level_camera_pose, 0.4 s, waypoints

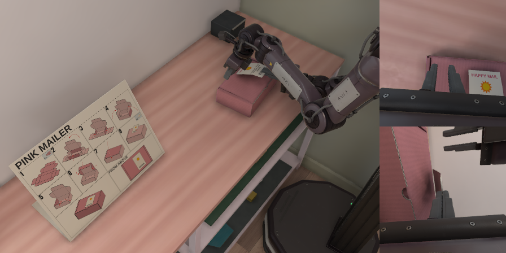R 287 957 1064, -84 11 52, -10 -99 6, 0. L 146 945 1038, -26 95 18, 56 0 83, 20. Base. Camera 1076, 0 77 64, 100 0 0
R572739516416511552490401506000 L537736510474595518556500583020 B500500500

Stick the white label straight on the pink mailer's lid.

R572745516416511552491401506000 L546742524473595518556500583020
